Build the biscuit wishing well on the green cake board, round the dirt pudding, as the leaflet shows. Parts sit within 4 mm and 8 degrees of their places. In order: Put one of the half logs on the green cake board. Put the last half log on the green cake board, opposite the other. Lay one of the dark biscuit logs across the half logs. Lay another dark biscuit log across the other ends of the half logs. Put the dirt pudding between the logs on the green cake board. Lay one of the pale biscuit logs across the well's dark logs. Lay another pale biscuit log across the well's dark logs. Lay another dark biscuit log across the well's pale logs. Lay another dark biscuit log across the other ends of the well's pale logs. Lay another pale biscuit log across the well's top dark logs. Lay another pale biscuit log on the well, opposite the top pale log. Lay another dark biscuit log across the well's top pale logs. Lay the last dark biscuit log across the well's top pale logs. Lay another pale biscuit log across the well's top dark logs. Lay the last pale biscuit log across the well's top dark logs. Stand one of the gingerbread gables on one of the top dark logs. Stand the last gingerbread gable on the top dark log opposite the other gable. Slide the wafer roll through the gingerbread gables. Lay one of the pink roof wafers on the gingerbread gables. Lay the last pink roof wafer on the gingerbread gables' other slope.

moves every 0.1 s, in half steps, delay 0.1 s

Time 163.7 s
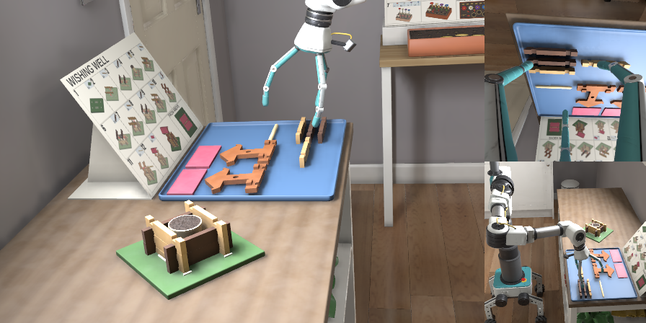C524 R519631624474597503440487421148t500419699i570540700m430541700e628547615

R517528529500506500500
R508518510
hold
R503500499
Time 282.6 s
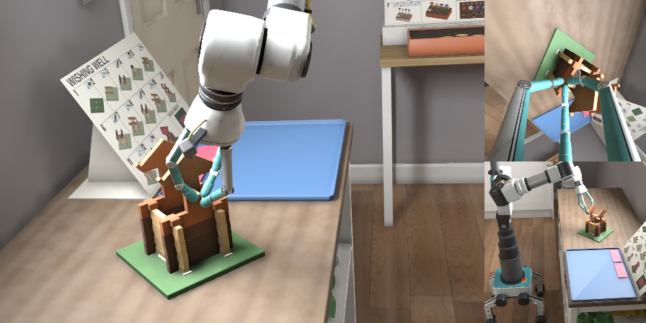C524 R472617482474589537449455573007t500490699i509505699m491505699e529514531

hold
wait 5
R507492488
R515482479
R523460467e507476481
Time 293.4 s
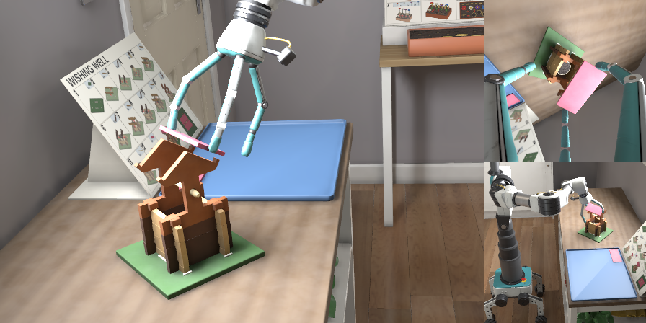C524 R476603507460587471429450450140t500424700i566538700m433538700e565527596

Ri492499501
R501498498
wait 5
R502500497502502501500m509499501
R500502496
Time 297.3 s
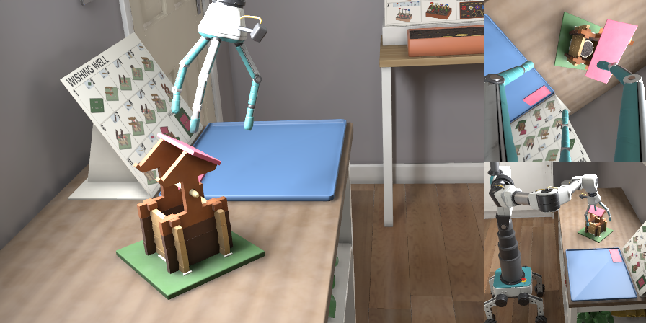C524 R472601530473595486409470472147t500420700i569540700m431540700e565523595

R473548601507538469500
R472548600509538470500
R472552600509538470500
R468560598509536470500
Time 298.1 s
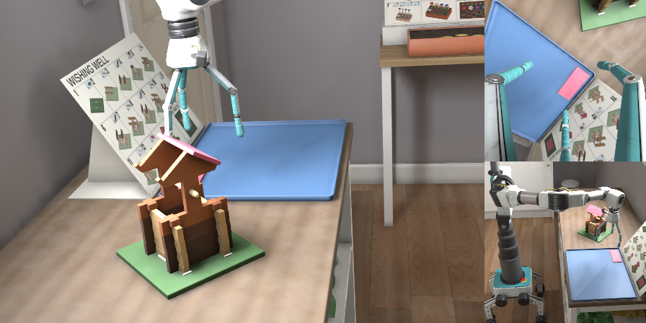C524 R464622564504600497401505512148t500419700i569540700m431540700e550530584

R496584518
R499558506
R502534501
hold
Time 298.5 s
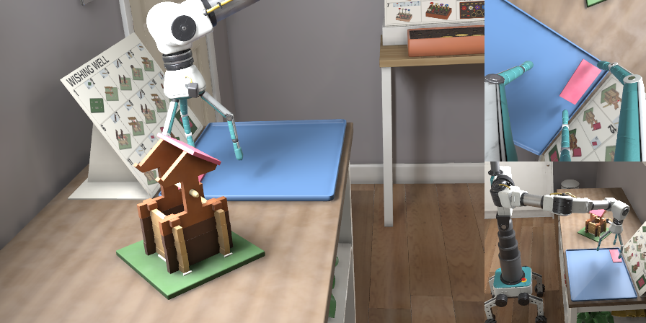C524 R463637569510600498402510518148t500419700i569540700m431540700e545539580

hold
hold
hold
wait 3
R504504498500502500500
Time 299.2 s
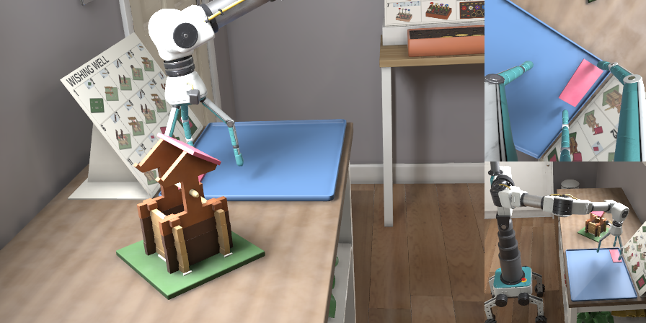C524 R463640570509600499402509518148t500419700i569540700m431540700e545540581

R504514498e494510494
R504528498e495514492
R504534498
R502530497
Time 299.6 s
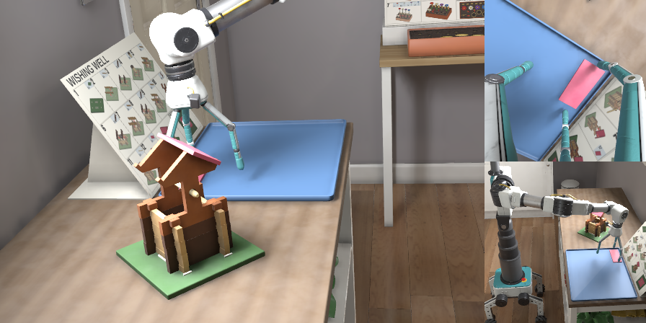C524 R463643570509600498402509519148t500419700i569540700m431540700e545541580

R502520497
R502510497
hold
hold
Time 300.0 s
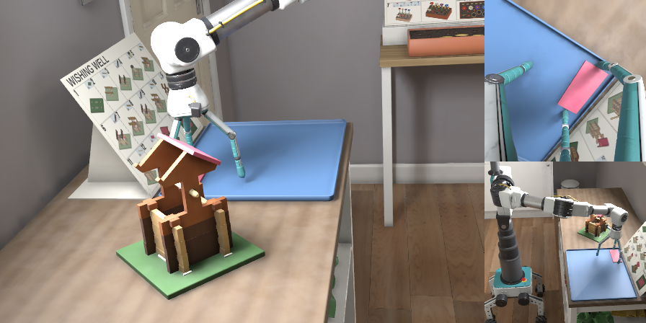C524 R463646570509600498402509519148t500419700i569541700m431540700e544543580

Rt500502500i499499500m501499500
R501498498502500501500t500504500i497498500m503498500
Rt500504500
Ri496497500m503498500
Ri497498501
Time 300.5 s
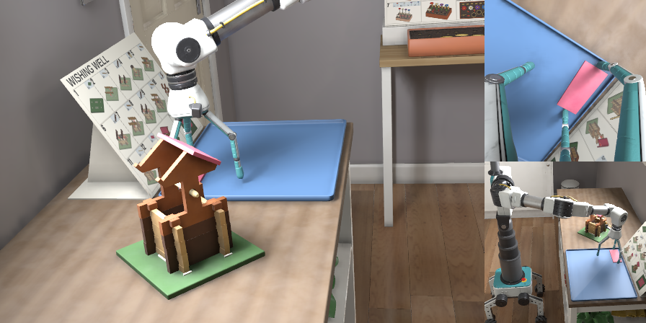C524 R463647570509600498402509519143t500423700i568540700m433539700e544543580

Rt500502501i496497501m504498501
Ri496498501
Rt500502500
Rm503499500
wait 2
Rt500497500i498500500m501501500
hold
R502490497i497500500m501501500
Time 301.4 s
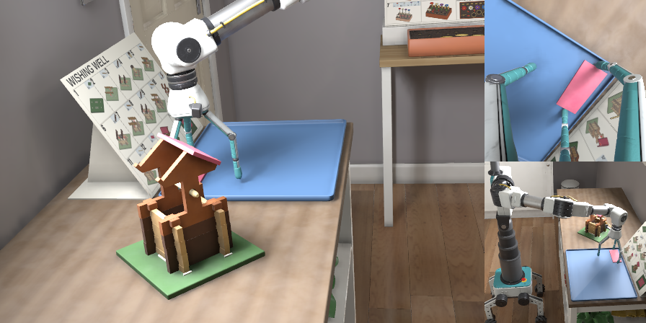C524 R463646570508600499402509519140t500425700i568538700m433538700e544543580

R502476497
R501452494m502501500
R501422491500498500500i497499500
R503396480500494500500m503500500e506452501
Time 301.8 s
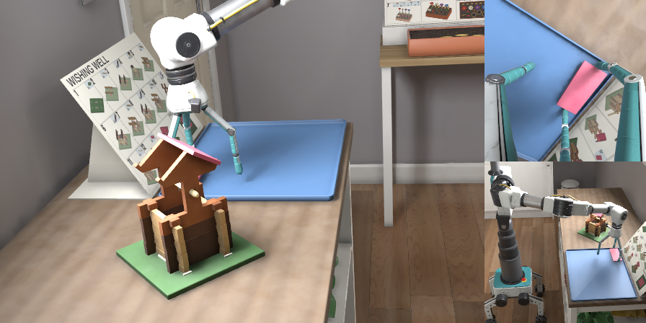C524 R463642569509600499402509519141t500424700i567538699m432539699e545542580

R500380465501490498500i497499500e504444493
R499374443501484498500m504499500
R499378422500478496500
R498386407500472496500i496500500e482448461
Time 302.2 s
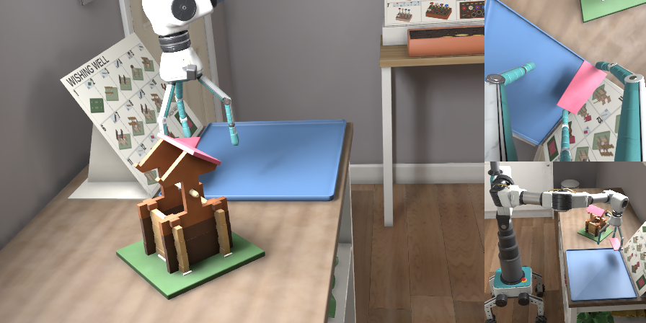C524 R463624563509600499401509513141t500424700i567538699m433539699e546533580

R497394397500468496500m504499501e474452451
R496398392502468497500i496500501e471454445
R495400389502468497500e466458437
R495400389502468497500m505499501e466460432
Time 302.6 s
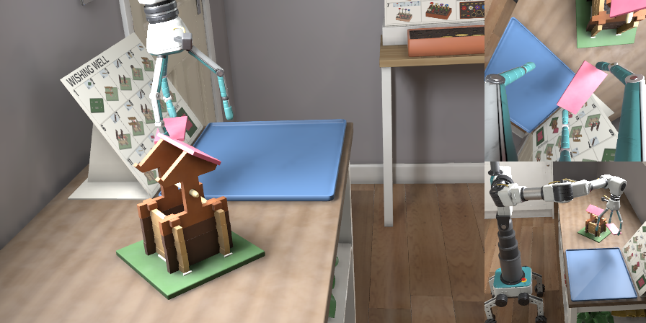C524 R462607547511599502401511495141t500424700i567539699m433539699e543524574

R494400391500466496500i495499501e469460427
R494402391500466496500e470464423
R492402390500468496500m505499501e467464412
R493402388502468497500e472464408
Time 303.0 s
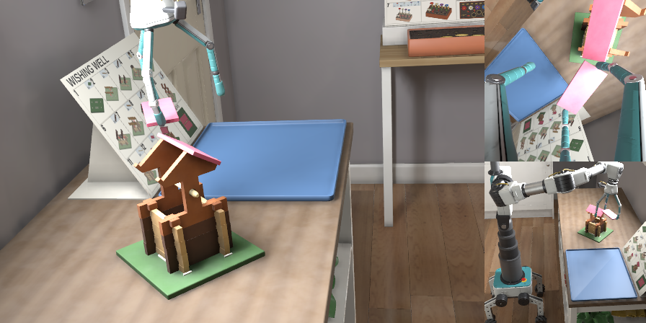C524 R461590530512599505404513476141t500424700i567539699m433539699e538517562

R493402388502468497500i494498501m505498501
R493400388502466497500
R493404388500466496500
R494430391500468496500m506499501
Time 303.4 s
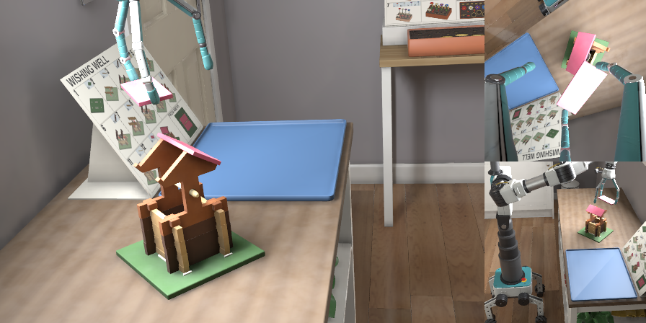C524 R459575512513599508410515459140t500424700i567538699m433538699e534510547

R496474395502468497500e477504399
R503534415502474497500i494499501e480520436
R507586450e486536489
R511612481500492500500e485542524
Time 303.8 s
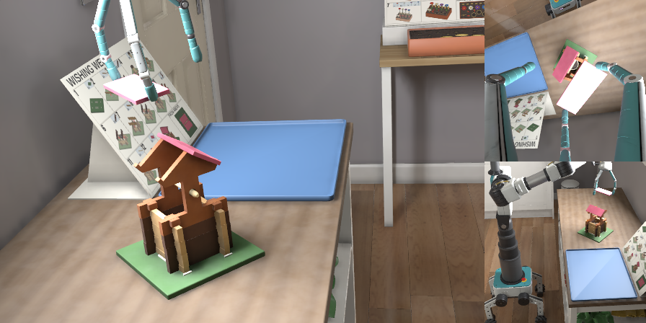C524 R458572496514598511419518445140t500424700i567538699m433538700e530510531

R511616502m507499501
R511596505m507499500
R510566504
R508538498500500500500i493499500
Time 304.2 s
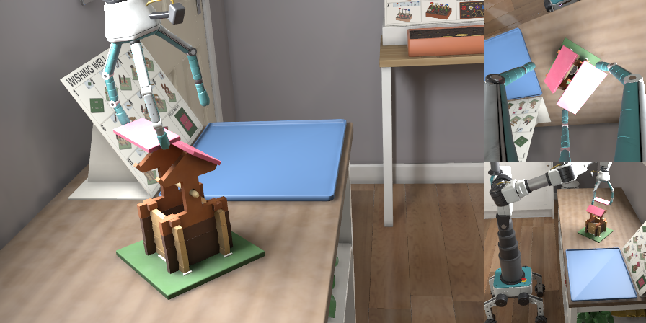C524 R459588496514598511420518443140t500424700i567538700m434538699e529516536

Ri493499501
hold
Ri493499501
R501498498
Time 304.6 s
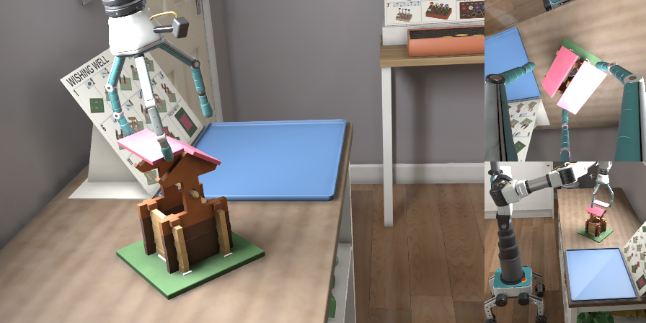C524 R460593496514598511420518443140t500424700i567538699m434538699e528518537

Ri492499501m507500502
hold
Ri492498501
Rm508499501
Rm508498501
hold
Ri492498501
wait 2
R507500497m509498501
R508504498501500498500
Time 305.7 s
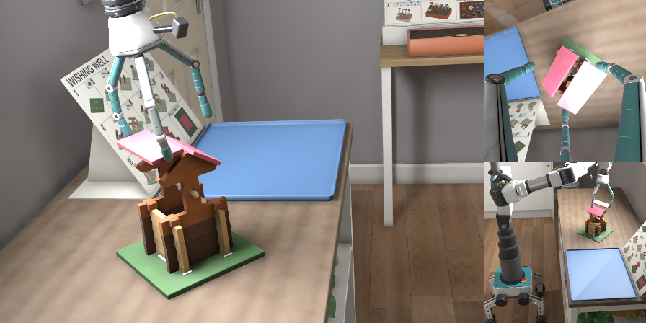C524 R460594496514598511420518443140t500424700i566538699m433539700e528519537

R512508500i491498501
R511512502m509497500
R511512502
R510512504
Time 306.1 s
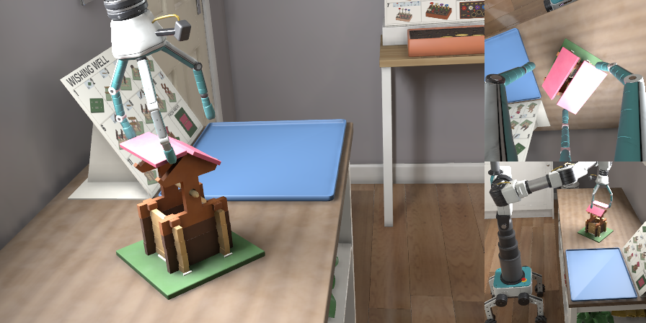C524 R461595496515598512420519443140t500424700i567538699m434538699e528519538

R510510504
R510510504m509499501
R510512504
R510512504
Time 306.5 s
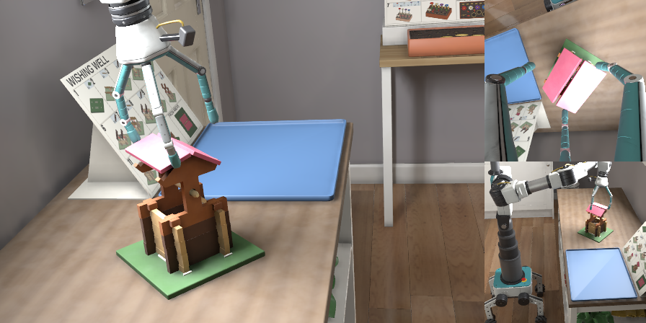C524 R462597497515598512420519443140t500424700i567538699m434538699e529520540

R508510502i490498501m509499502
R506506499
hold
R504500498t500497500i494500502m506501502
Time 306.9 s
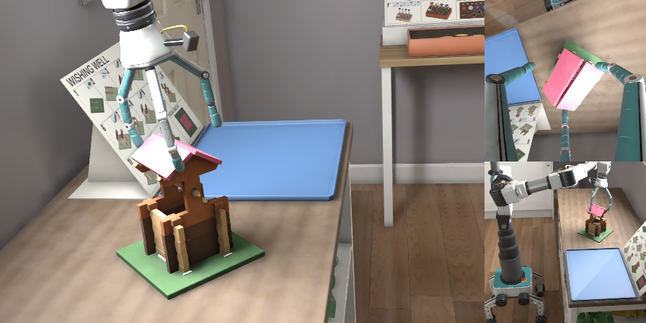C524 R463599498515598512420519443140t500424700i566538699m433538699e529520542

Rt500493499i498503502m502503502
Ri499503502m501503502
Ri500503501m500502501
Rt500499500i500502500m500501500
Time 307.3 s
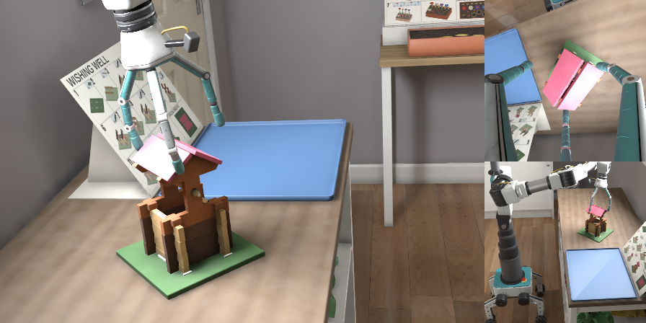C524 R464599498515598512420519443147t500417699i567541701m432541701e529520542

Ri501501500m499501500
Ri502501499m499501499
Ri503500499m497500499
Ri504499499m497499499
Rm497499499
hold
R500492496
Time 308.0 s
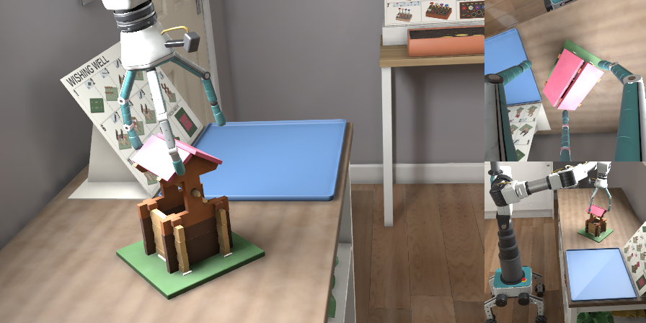C524 R464599498515598512420519443153t500416699i572541700m428541700e529520542

R499480494e502490489
R500458493t500495500i505503500m495503500
R502430492t500492500i507504500m493504500
R525412494
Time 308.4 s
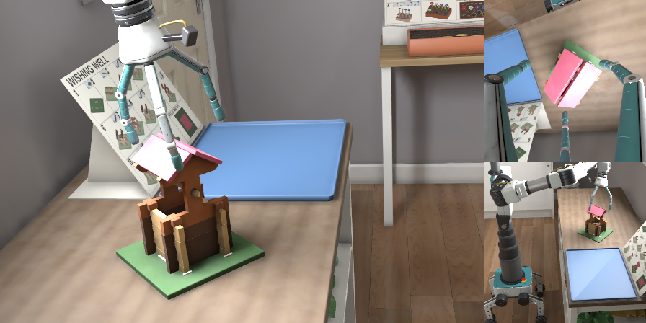C524 R463596498515598512420519443162t500413699i576543700m424543699e529519541

R559408499e530446535
R592414507e542438561
R614420513e553438577
R615430514e552446572
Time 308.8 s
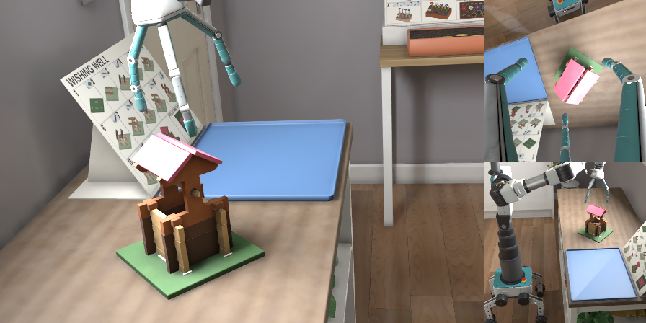C524 R472582498514598512420518443170t500408699i579545700m421546699e533510545

R603442512e548458563
R582456508e538468545
R556470504
R532482501
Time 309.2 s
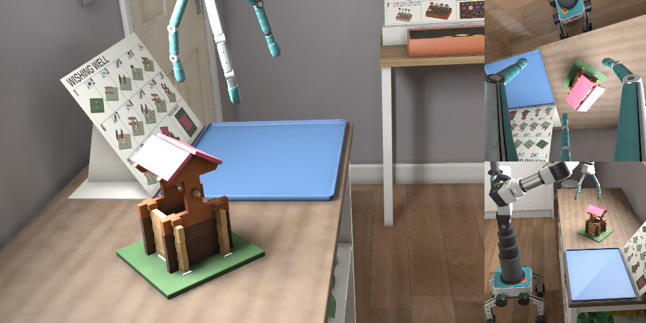C524 R489572500514598512420518443170t500408699i579545700m421545699e542502556

hold
hold
hold
hold
hold
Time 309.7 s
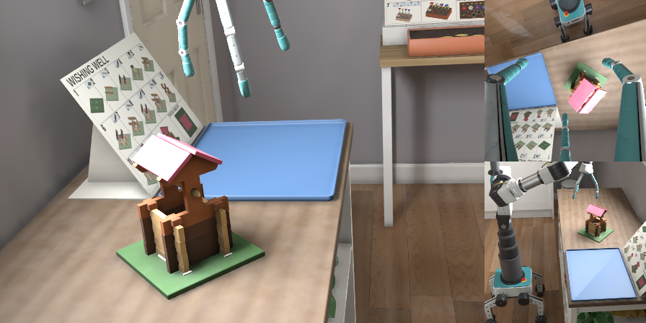C524 R491571500515598512420519443170t500408699i579545700m421545699e544500558

R502498497500502500500
hold
hold
hold
hold
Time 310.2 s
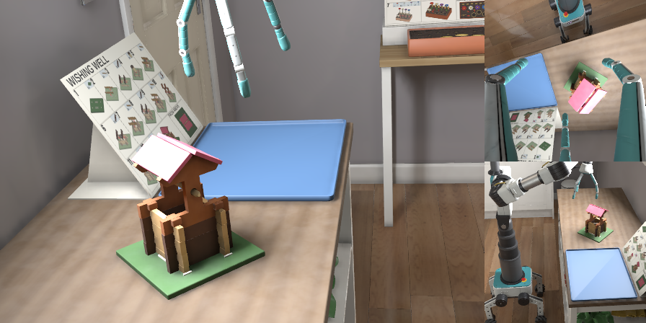C524 R491571500515598512420519444170t500408699i579545700m421546699e544500558

hold
hold
hold
hold
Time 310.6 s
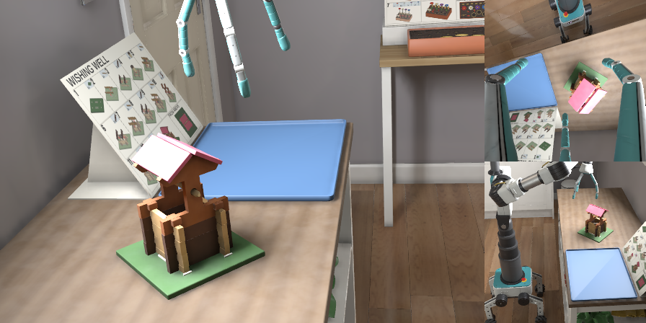C524 R491571500515598512420519444170t500408699i579545700m421545699e544500558

hold
hold
hold
hold
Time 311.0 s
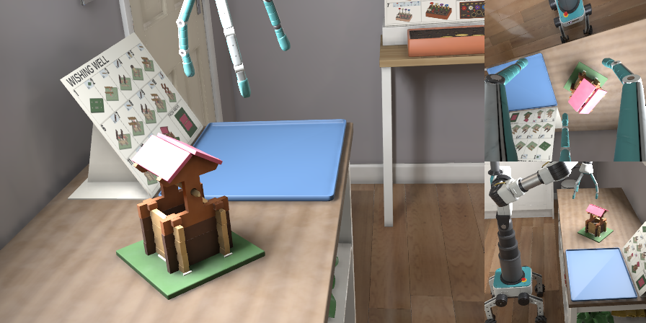C524 R491571500515598512420519444170t500408699i579545700m421545699e544500558

done
